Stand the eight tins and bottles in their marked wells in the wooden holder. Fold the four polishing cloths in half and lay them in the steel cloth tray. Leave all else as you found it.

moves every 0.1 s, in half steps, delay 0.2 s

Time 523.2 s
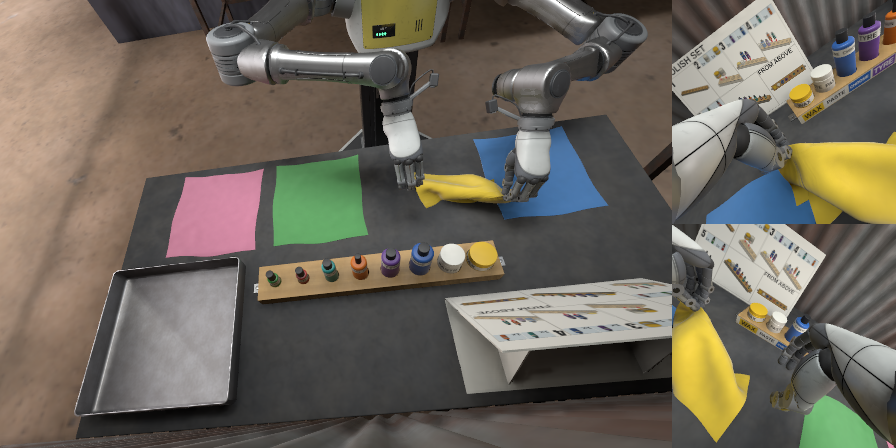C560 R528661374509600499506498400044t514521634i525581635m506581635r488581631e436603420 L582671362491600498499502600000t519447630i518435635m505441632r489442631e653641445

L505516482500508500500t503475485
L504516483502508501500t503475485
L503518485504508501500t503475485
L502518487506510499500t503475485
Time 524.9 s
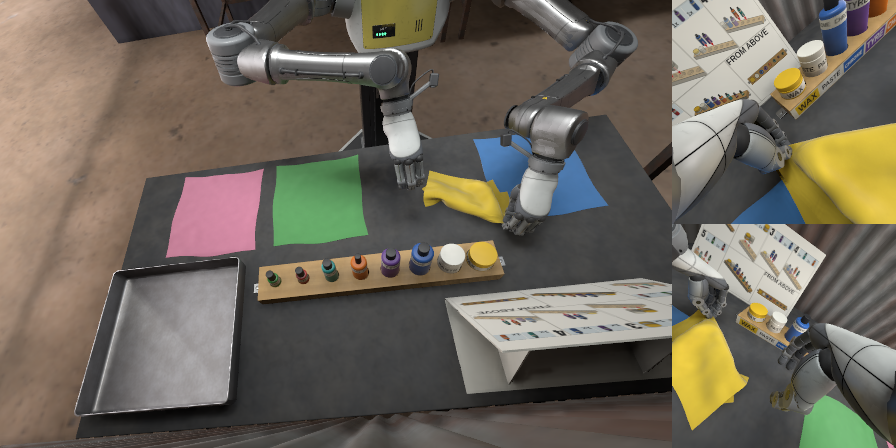C560 R528661374509600499506498400044t514521634i525581635m506581635r488581631e436603420 L585685351493599510519491598000t519447630i520435636m505441632r489442631e648643441

Lt496516503i503498499m501488503r500487500
Lt495526504i504491500m501485503r500491499
Lt495528505i503489501m501486503r500490500
Lt497515502i502491501m500494501
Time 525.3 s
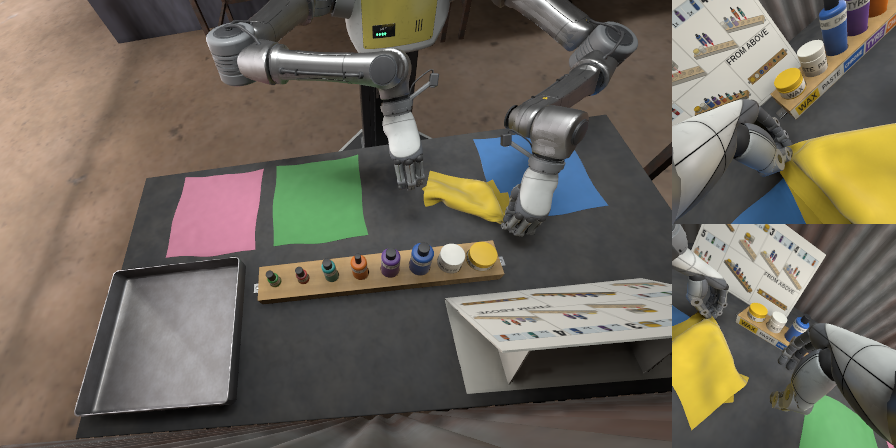C560 R528661374509600499506498400044t514521634i525581635m506581635r488581631e436603420 L585685351493599510519492598003t518454631i523435634m506434634r489432631e648643441

Lt499504500i501498500
Lm500501500
Lt500499500
hold
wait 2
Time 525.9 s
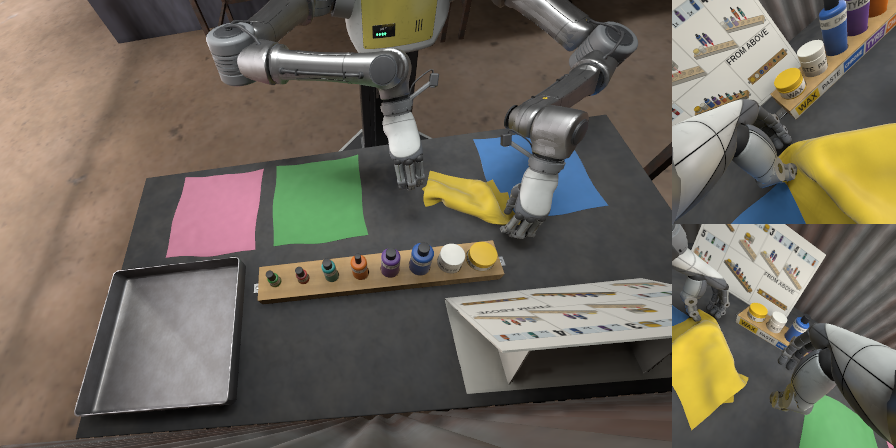C560 R528661374509600499506498400044t514521634i525581635m506581635r488581631e436603420 L585685351493599510519492598032t515474634i525425635m507425636r489425631e648643441

L499494502
L499490502
L499482502
L498476503
L499470504e499476492
L501466506i500499500m500499500r500499500e500476493
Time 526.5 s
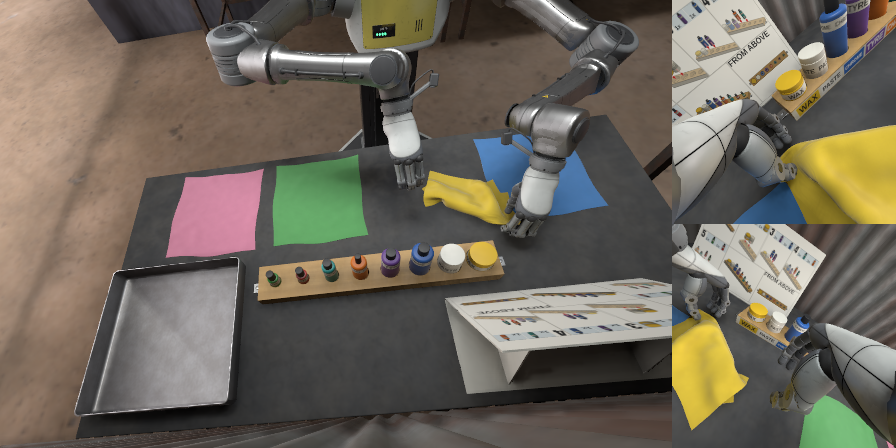C560 R528661374509600499506498400044t514521634i525581635m506581635r488581631e436603420 L585683351493599510519492598032t515473634i525426635m507425636r489425631e648642441

R502500504499502502500i500499500m500499500 L504462512500498500500
R505502506t500501500r500499500 L510466521497496500500t500501500
R513504509500506500500t500504500i500498500 L516466533496494499500
R520508514500510500500t500501500i500499500m500499500 L522468545497492500500r500499500
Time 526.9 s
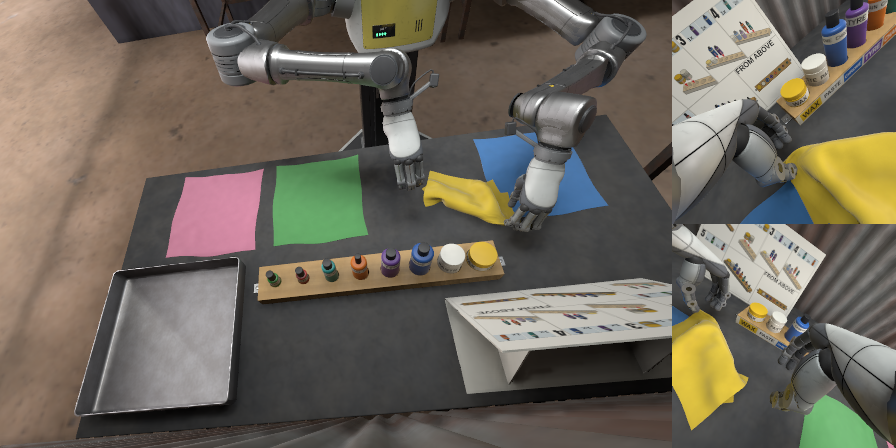C560 R528661374509600498506498400044t514521634i525581635m506581635r488581631e437603419 L585676352493599510519492598033t515474634i525425635m507425636r489424631e649638441

R528514519500514500500t500502500i500499500r500498500 L527468553496490502500
R531516522499516502500t500506499i500496499m500497499 L529470557494490501500i500499500m500499500
R534518521499518502500t500499500i500499500m501500500 L528470558494490501500
R534518521499518502500t500504500i500497500m500498500r500498500 L526468557496490499500
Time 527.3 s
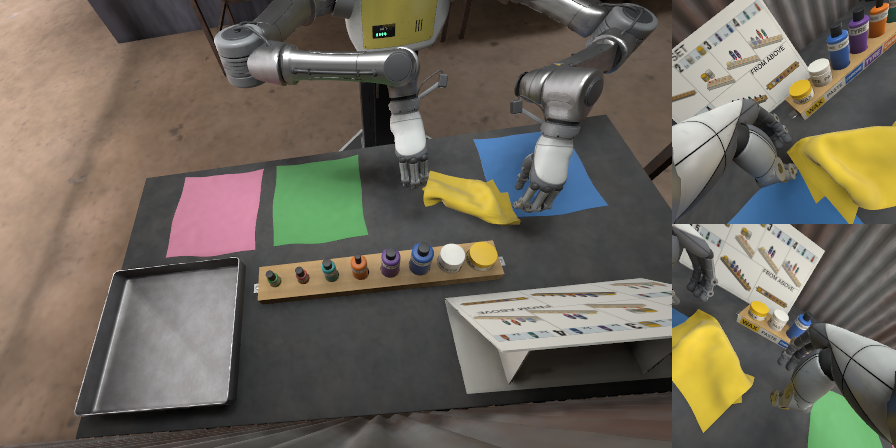C560 R532663376509600498499498400041t514523634i525580635m506580635r488580631e442604417 L589669360492600506513495599034t514474634i525425635m507425636r489424631e657636447

R533518523500518500500t500498501i500501501m500500501r500499500 L523472550496490499500
R532518520498518499500t500501500i500499500r500498500 L519476543497492500500
R532518520497516500500t500508498i500495499m500497499 L514484532500494500500
R531518522499516502500t500501500i500499500m500499500 L508488520500496500500
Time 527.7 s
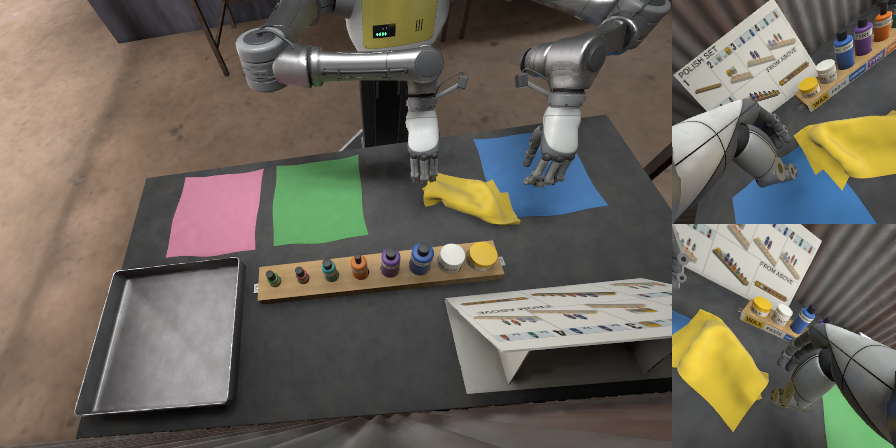C560 R540668381508600496485498401035t515526634i525577635m507578635r488578631e453605414 L595663372491600500505501600035t514474634i525424635m507424636r489423631e666633456

R528516519500516500500t500498501m500499500
R523514516500512500500
R516508511500508500500
R509504509500506500500t500499500 L498498503
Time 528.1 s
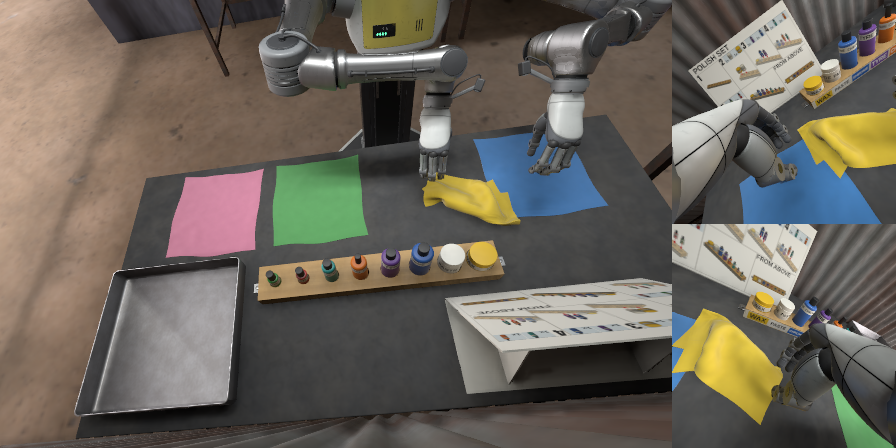C560 R547672384507600495473497404033t515528634i525575635m507577635r488577631e464608412 L598661376491600499502501600035t514474634i525424635m507424636r489423631e669632460

hold
hold
hold
hold
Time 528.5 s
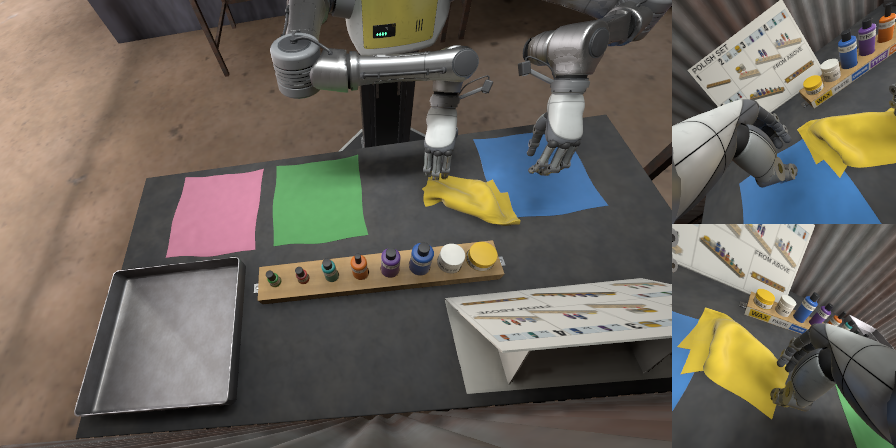C560 R550673386507600494469497405035t514525634i525576635m507577635r488577631e468609411 L598661376491600499502501600035t514474634i525424635m507424636r489423631e669632460

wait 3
R497504500
R499510502
R500520503497500500500
R502528504
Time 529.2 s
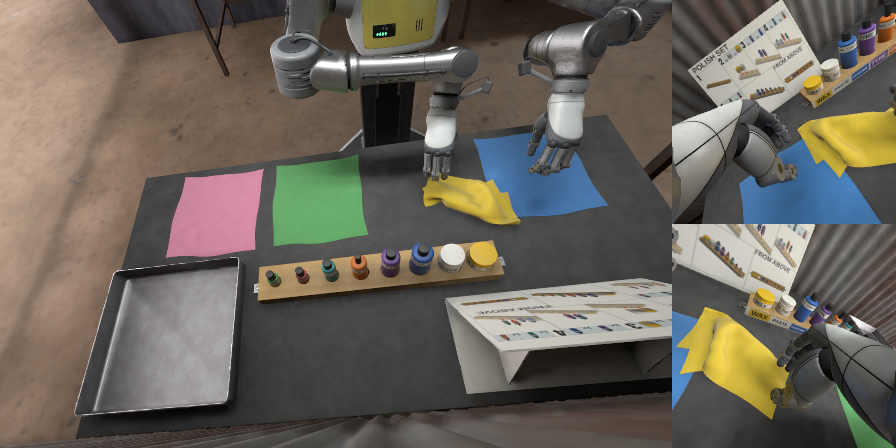C560 R549674386507600494469497405035t514525634i525576635m507577635r488577631e468609411 L598661376491600499502501600035t514474634i525424635m507424636r489423631e669632460

R504532505
R505534503497500500500
R502532504
R500526503
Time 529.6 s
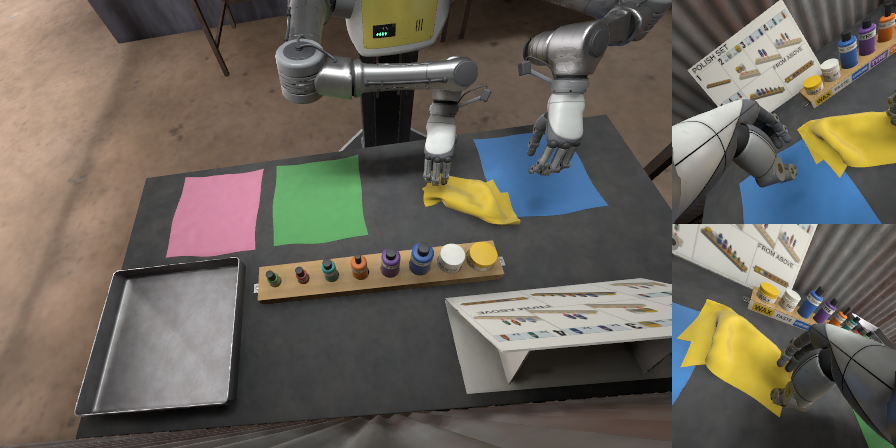C560 R550680386506600493469495405035t514525634i525576635m507577635r488577631e470612411 L598661376491600499502501600035t514474634i525424635m507424636r489423631e669632460

R500518503
R499512502
R498508503
R498508503
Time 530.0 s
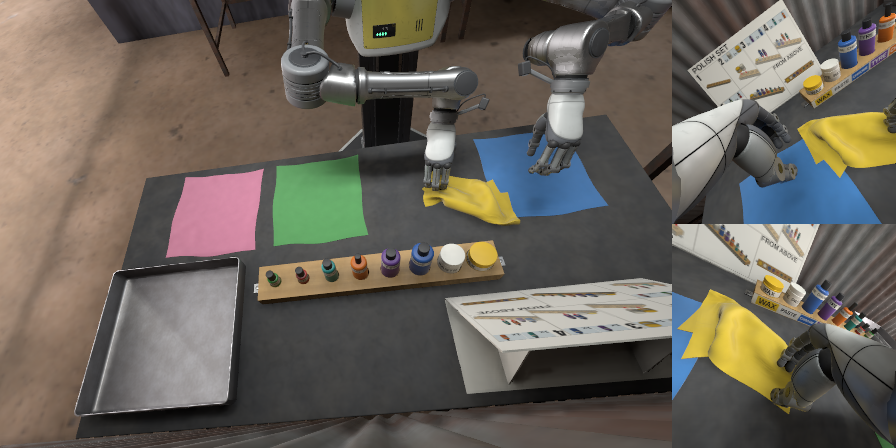C560 R551686386506600492469495405035t514525634i525576635m507577635r488577631e472616411 L598661376491600499502501600035t514474634i525424635m507424636r489423631e669632460

hold
R497504500m500499500
R497506500
hold
hold
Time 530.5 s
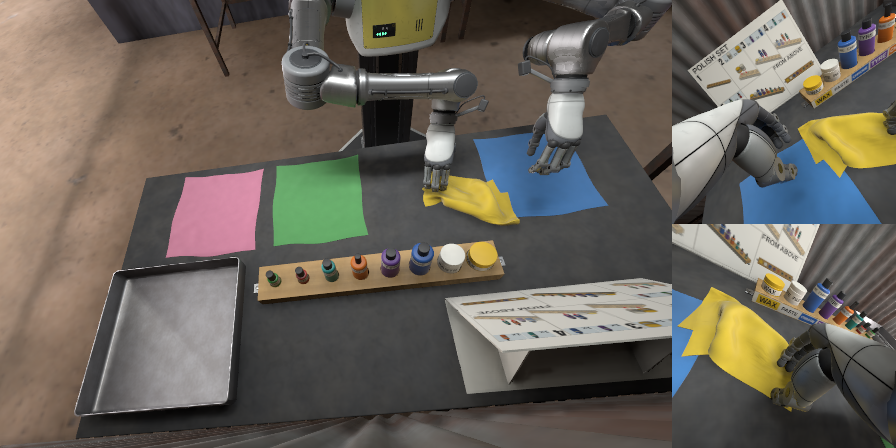C560 R551687386506600492469495405035t514526634i525576635m507577635r488577631e472616411 L598661376491600499502501600035t514474634i525424635m507424636r489423631e669632460

Rt500503500i500496500m500497500r500497500
Rt501504500i500495500m500495500r500496500
Ri500495500r500496500
Rt501505500i500494500m500495500r500496500
Ri500495500m500495500r500496500
Rt500501500i500494500m500495500r500496500
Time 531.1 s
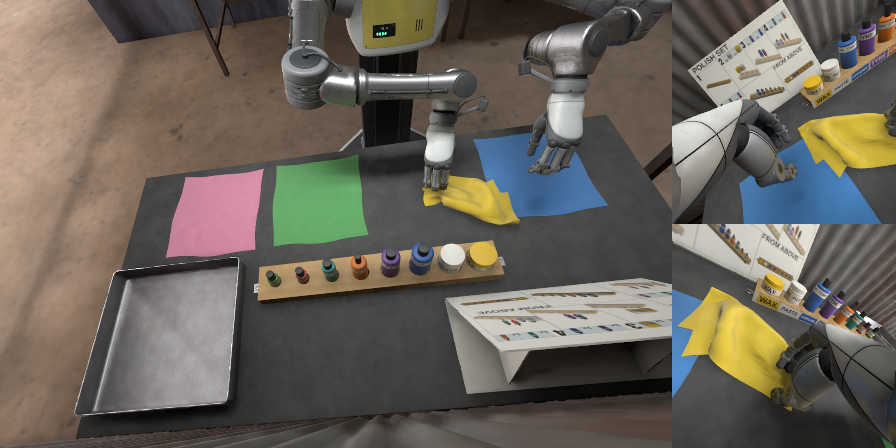C560 R551687386506600493469495405031t515526634i525572636m507574635r488573631e472616411 L598661376491600499502501600035t514474634i525424635m507424636r489423631e669632460

Ri500494500m499494500r500496500
Ri500494500m499499500r500496500
Ri500494500r500496500
R498506503i500494500r500496500
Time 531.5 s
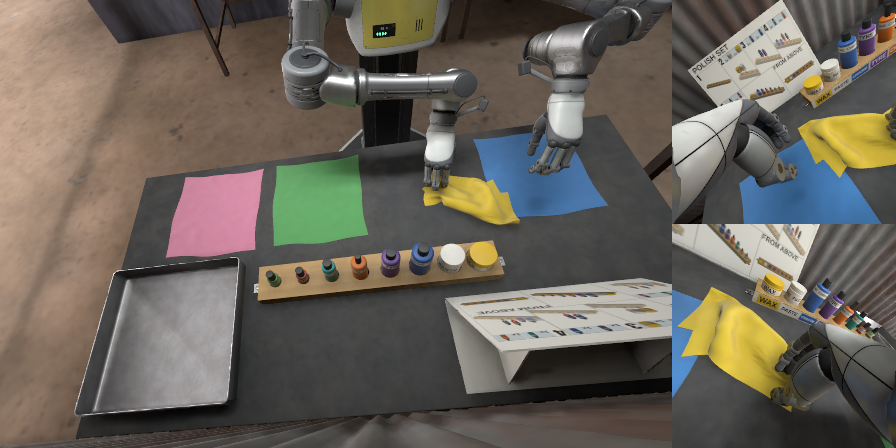C560 R551687386506600492469495405027t514526635i525566636m507572636r488569631e472616411 L598661376491600499502501600035t514474634i525424635m507424636r489423631e669632460

Ri500493500r500496500
Ri500493499r500496500
Rt501504500i500494499r500495500
Rt501509498i499497498m500498499r500495500
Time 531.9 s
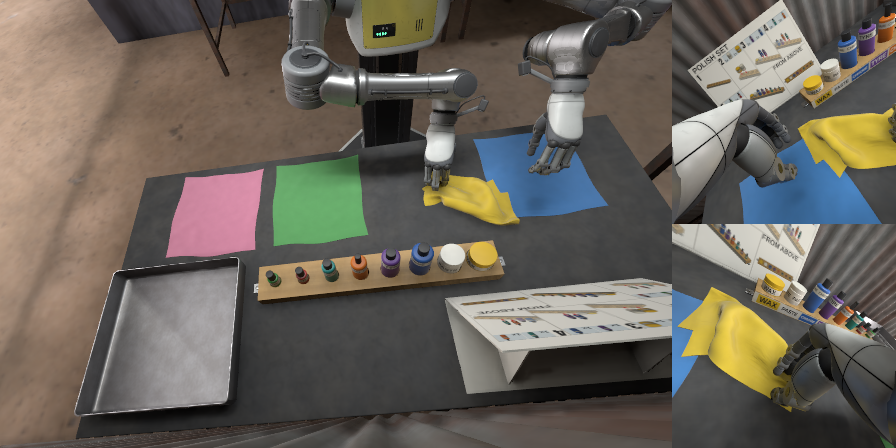C560 R551687386506600492469495405023t514526635i525558636m506572635r488563631e472616411 L598661376491600499502501600035t514474634i525424635m507424636r489423631e669632460

Rt501512498i499497498m500497499
Rt501511498i499498499m500496499
Rt500506499
Rt500504499
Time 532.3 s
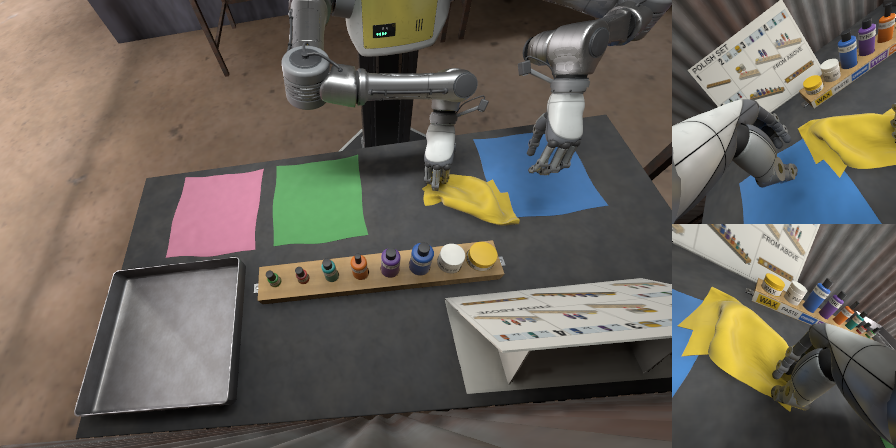C560 R551687386506600492469495405014t515531634i524552634m506571635r488557631e472617411 L598661376491600499502501600035t514474634i525424635m507424636r489423631e669632460

Rt500504499i499498500r500499500
Rt500504499m500497500
Rt500504499
Rt500505499i500498499m500496500r500499500
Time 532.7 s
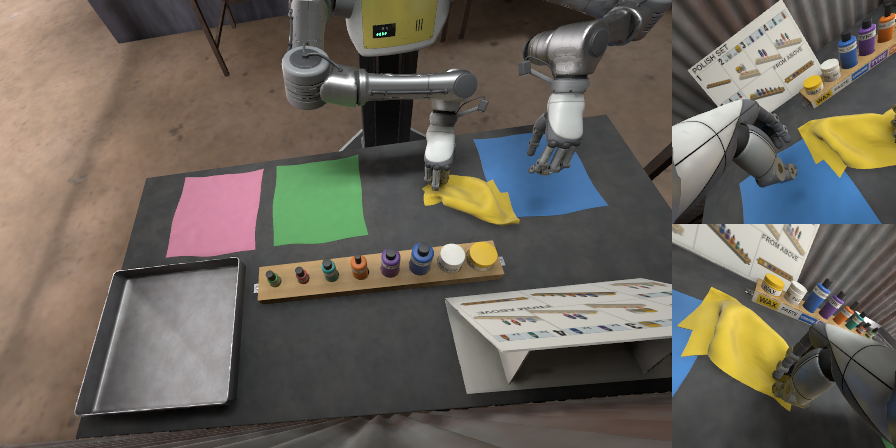C560 R551687386506599492469494405011t516534633i524551635m507570635r488557631e472616411 L598661376491600499502501600035t514474634i525424635m507424636r489423631e669632460

Rt500505499
Rt500504499
Rt500504499
hold
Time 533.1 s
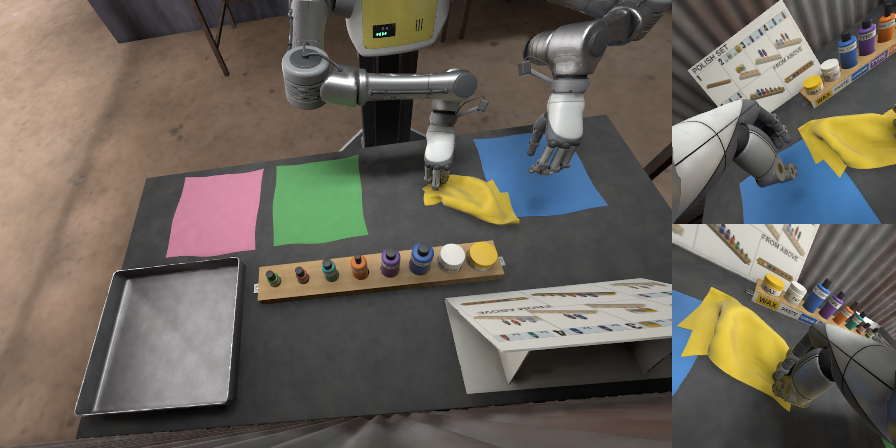C560 R551687386506599492469494405008t516535633i524550634m507569635r488556631e472616411 L598661376491600499502501600035t514474634i525424635m507424636r489423631e669632460

Rt500507498i499497499m500497499
R498502503t501512497i499494498m500495499
Rt501512497r500499500
Rt500509497i498494497m500496499
Rt500509497m500497499r500497500
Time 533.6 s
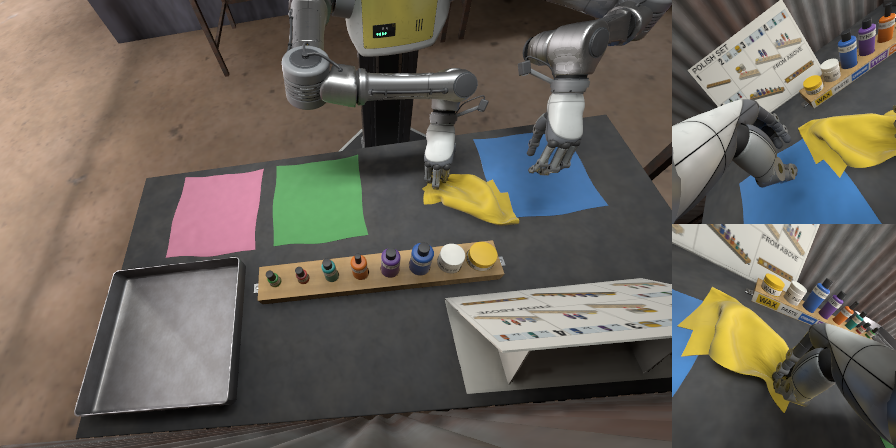C560 R551687386506599492469494405000t517541632i524549634m507565634r488555631e472616411 L598661376491600499502501600035t514474634i525424635m507424636r489423631e669632460

Rt500509498i498493497
Rt500508498
Rt500508498
Rt500509497m499497500r500499500
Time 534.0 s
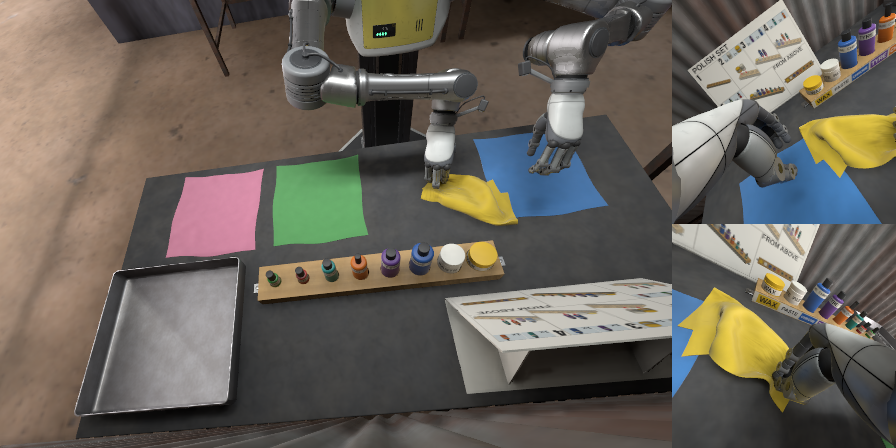C560 R551687386506599492469495405000t517542632i525551635m507563633r488553631e472616411 L598661376491600499502501600035t514474634i525424635m507424636r489423631e669632460

Rt500509497
Rt500509497
Rt500509497m500498500
Rt500509497
Rt500509497
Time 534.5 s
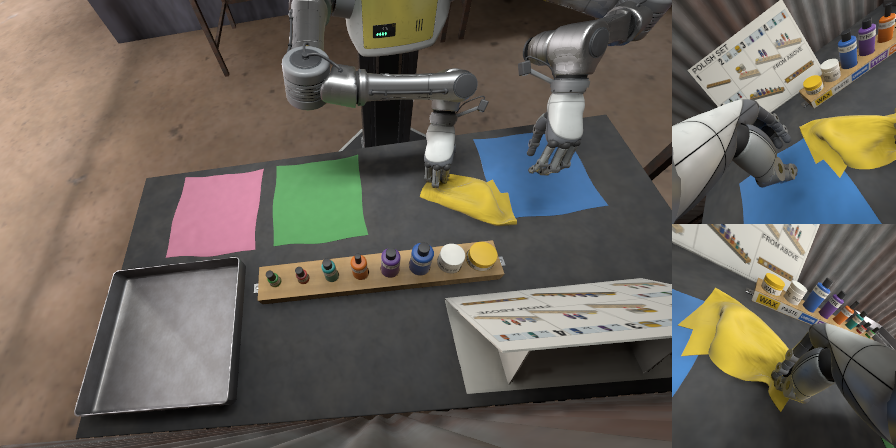C560 R551687386506600492469495405000t517543632i526550634m506560634r488551631e472617411 L598661376491600499502501600035t514474634i525424635m507424636r489423631e669632460

Rt500509497
Rt500509497
R496496502t500509497
R496492502t500509497
R495490504t500510497
R495486504t500510497m500499500
R497484505t500510497
R497484505t500510497
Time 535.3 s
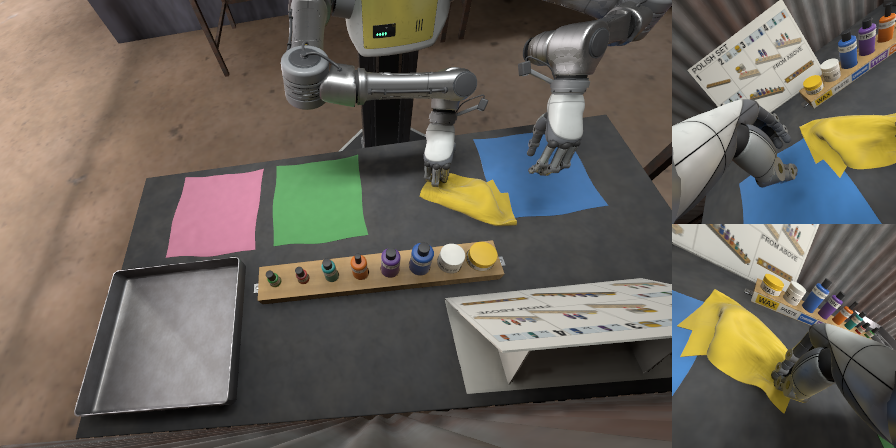C560 R551686386506600492469495405000t517543632i526550634m506560634r488551631e471616411 L598661376491600499502501600035t514474634i525424635m507424636r489423631e669632460

R494486505t500510497m500499500
R495488504t500510497
R497490505t500510496
R498492503t500510496m500499500
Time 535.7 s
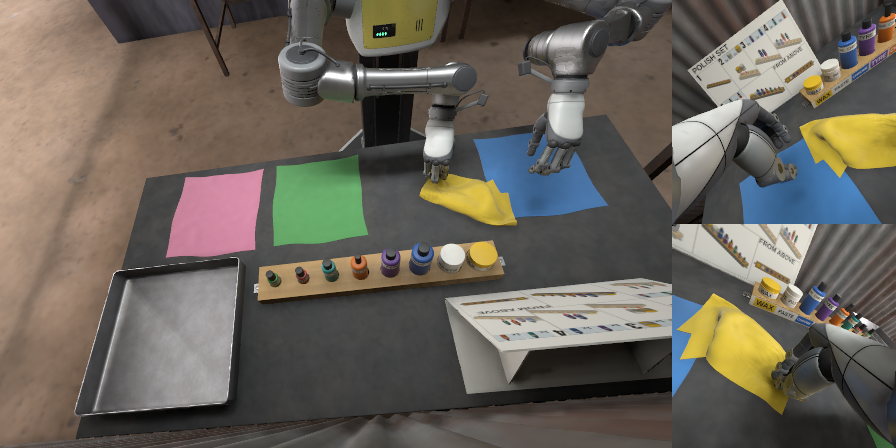C560 R550683387506600492469495405000t518544633i526551635m506559634r488551631e470614411 L598661376491600499502501600035t514474634i525424635m507424636r489423631e669632460

Rt500510496
Rt500510496i497495497r500504500
Rt500510496
Rt500509497
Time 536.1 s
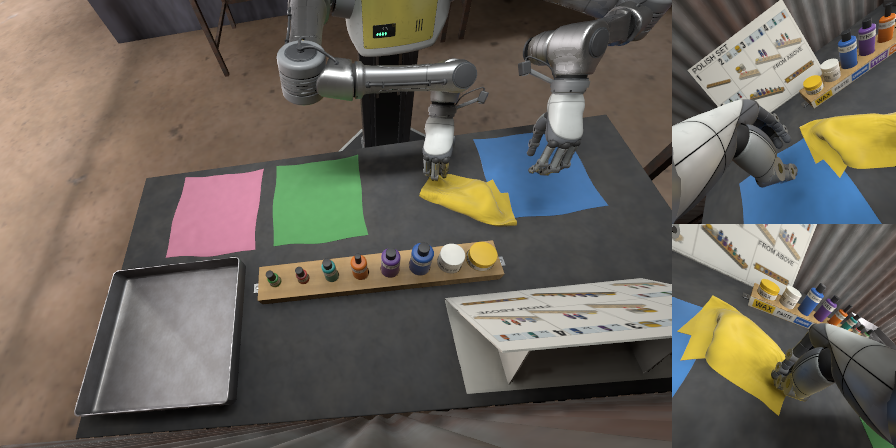C560 R550682387506600492469495405000t518544633i526551635m506557634r488551631e470613411 L598661376491600499502501600035t514474634i525424635m507424636r489423631e669632460

Rt500507497i498494497
Rt500501500i499499499m500502501r500503500
R497498500500502500500t499494501i500506500m500505501r500507500
Rt498489502i500512501m500507501r500510500
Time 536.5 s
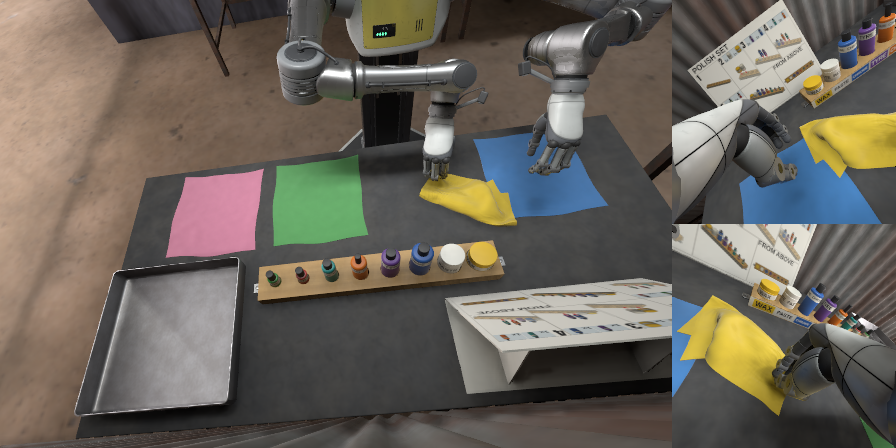C560 R550682387506600492469495405000t518546632i526554635m506557634r488555631e470613411 L598661376491600499502501600035t514474634i525424635m507424636r489423631e669632460

R498496499502502501500t499492502i501508501m500504501r500506500
Rt499493501i500508501m500505501r500506500
R498496499500502503500i499503500r500503500
R498496499500502503500t499494500i499505500m500506500r500505500
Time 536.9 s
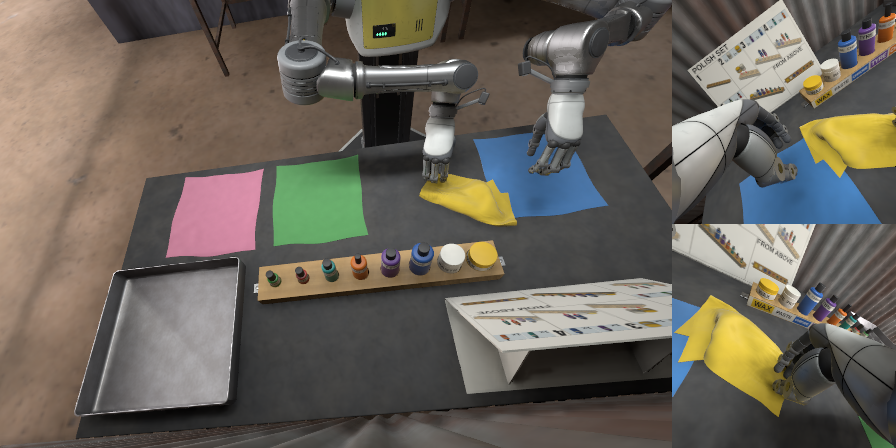C560 R550682387505600493467495406011t516537634i526564636m506564635r488564631e471613411 L598661376491600499502501600035t514474634i525424635m507424636r489423631e669632460

R498494499502502501500t500499500i499501499m500501499r500501500
R500494500502502501500t499497500i500503499m500504499r500504500
R498496499502502501500m500502500r500502500
R498496499500502503500t499495500i500506500m500506500r500506500
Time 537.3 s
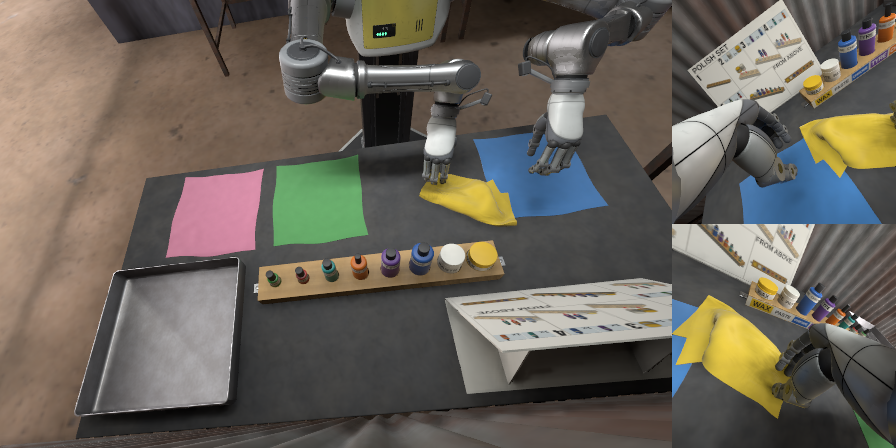C560 R550681386504600494466496406019t516533634i525568635m506568635r488569631e472612411 L598661376491600499502501600035t514474634i525424635m507424636r489423631e669632460

R498496499500502503500t500497500i500503500m500502500r500503500
R500496500502502501500t499495500i500505500m500505500r500505500
R498496499502502501500t500498500i500502500m500502500r500502500
R498496499502502501500t499495500i500505500m500505500r500505500
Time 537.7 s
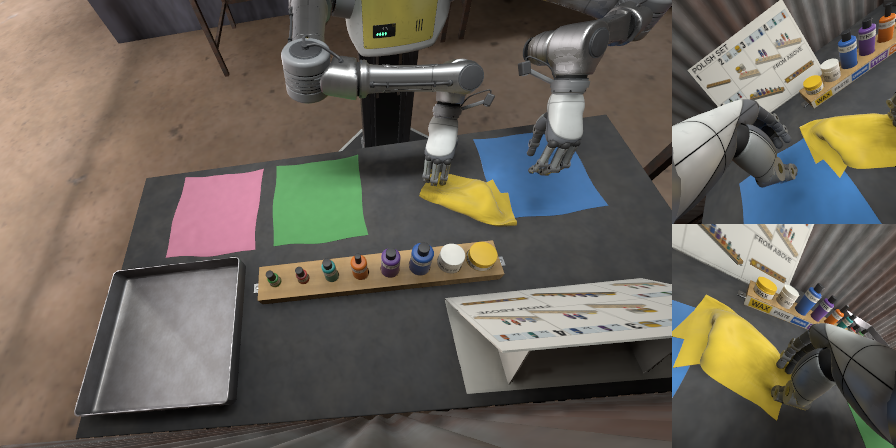C560 R550681386502600495465496407028t515529634i525573635m506573635r488574631e473612411 L598661376491600499502501600035t514474634i525424635m507424636r489423631e669632460

R498496499502502501500t500497500i500502500m500502500r500502500
R498496499500502503500t499495500i500505500m500505500r500505500
R498496499500502503500t500498500i500502500m500502500r500502500
R498498499502502501500t499495500i500505500m500505500r500505500
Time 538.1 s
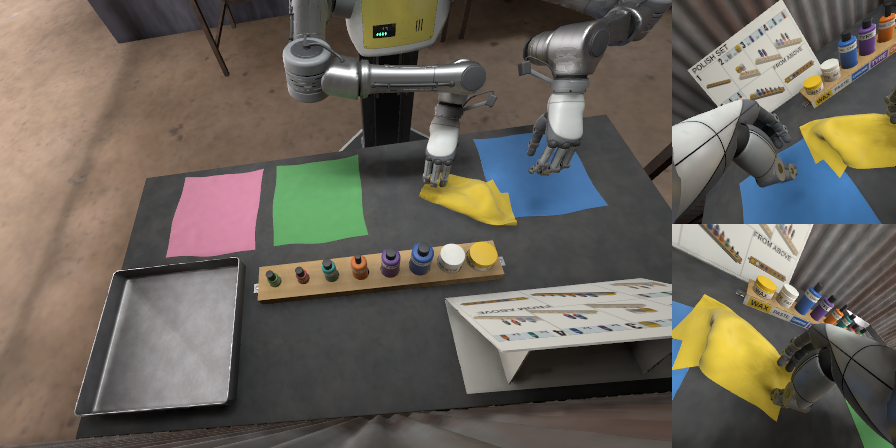C560 R550680385501600496463497407037t514524634i525577635m506577635r488578631e474612411 L598661376491600499502501600035t514474634i525424635m507424636r489423631e669632460

R498502499502502501500t499493500i500507500m500507500r500507500
R497508500t499491500i500509500m500509500r500508500
R499514502
R499520502
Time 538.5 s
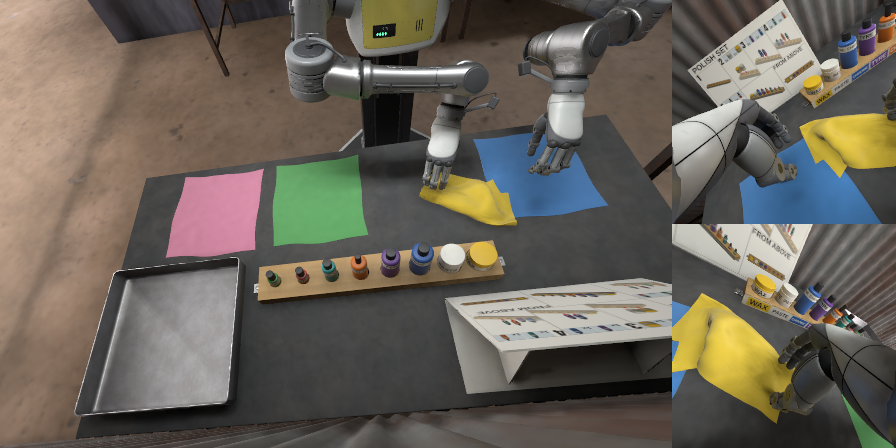C560 R550681385499600497462497408050t513518634i525584635m506584635r488585631e475612411 L598661376491600499502501600035t514474634i525424635m507424636r489423631e669632460

R499520502
R498518503
R496514502
R496510502
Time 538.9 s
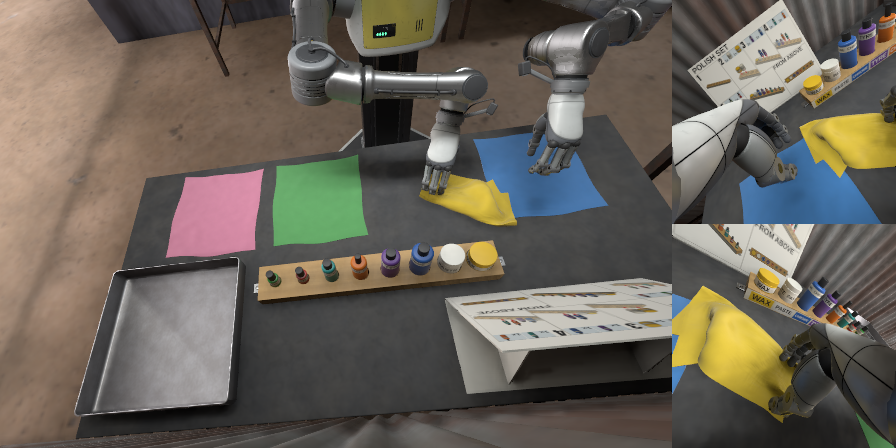C560 R550685384499600497462497407060t512513634i525589635m506589635r488589631e476614411 L598661376491600499502501600035t514474634i525424635m507424636r489423631e669632460

R499506502
R499506502m500500501r500501500
hold
hold
